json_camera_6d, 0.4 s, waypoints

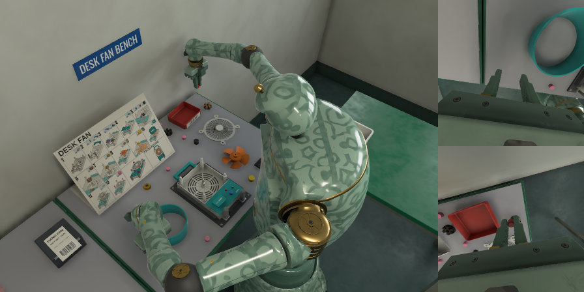R -103 -296 1726, 2 64 76, 65 -59 48, 13. L -206 338 1191, 0 66 75, 69 -55 48, 40. Base. Camera 1231, 0 -65 -76
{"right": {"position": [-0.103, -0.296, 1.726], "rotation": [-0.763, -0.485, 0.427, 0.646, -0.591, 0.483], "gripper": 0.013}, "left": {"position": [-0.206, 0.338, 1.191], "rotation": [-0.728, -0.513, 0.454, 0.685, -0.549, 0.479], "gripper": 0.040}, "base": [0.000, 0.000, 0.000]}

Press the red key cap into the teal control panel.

{"right": {"position": [-0.103, -0.296, 1.725], "rotation": [-0.764, -0.482, 0.430, 0.645, -0.591, 0.485], "gripper": 0.006}, "left": {"position": [-0.206, 0.338, 1.191], "rotation": [-0.728, -0.513, 0.454, 0.685, -0.549, 0.478], "gripper": 0.040}, "base": [0.000, 0.000, 0.000]}
